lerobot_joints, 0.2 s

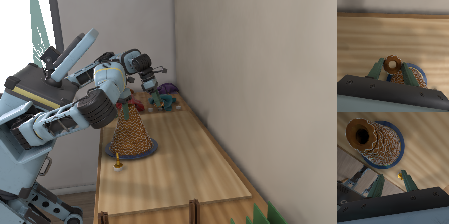R joints 144 36 -81 118 -67 95 35, 402 -107 218, 9 9 -99, 77 -64 1, 48. L joints 145 26 -97 90 -84 82 51, 588 93 203, 34 -8 -94, -23 -97 0, 50. Torso joints 358. Base. Camera 410 -1366 652, 14 94 -32, 99 -16 -4
{"right_j1.pos": 143.9, "right_j2.pos": 36.0, "right_j3.pos": -81.3, "right_j4.pos": 118.0, "right_j5.pos": -67.4, "right_j6.pos": 94.5, "right_j7.pos": 35.0, "right_grip.pos": 44, "left_j1.pos": 145.0, "left_j2.pos": 26.0, "left_j3.pos": -96.6, "left_j4.pos": 90.4, "left_j5.pos": -83.9, "left_j6.pos": 81.5, "left_j7.pos": 51.2, "left_grip.pos": 45, "t1.pos": 357.6, "forward.pos": 0.0, "left.pos": 0.0, "turn_left.pos": 0.0}

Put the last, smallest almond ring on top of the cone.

{"right_j1.pos": 140.5, "right_j2.pos": 39.8, "right_j3.pos": -80.8, "right_j4.pos": 121.8, "right_j5.pos": -68.7, "right_j6.pos": 94.2, "right_j7.pos": 26.1, "right_grip.pos": 41, "left_j1.pos": 148.6, "left_j2.pos": 24.5, "left_j3.pos": -94.1, "left_j4.pos": 93.6, "left_j5.pos": -80.1, "left_j6.pos": 84.5, "left_j7.pos": 54.4, "left_grip.pos": 41, "t1.pos": 357.6, "forward.pos": 0.0, "left.pos": 0.0, "turn_left.pos": 0.0}
